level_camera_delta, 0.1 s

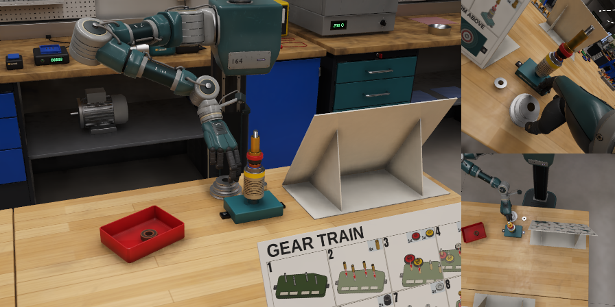R -4 657 1344, 0 100 -1, 45 -1 -89, 74, tips 15 2 124, 24 91 125, 7 91 125, -10 40 66, -21 39 60. Base. Camera 1583, 1 41 91, 100 -1 0

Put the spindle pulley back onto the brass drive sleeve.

R500507499500500500499t500500500i500500500m500500500r500500500l500500500 B500500500
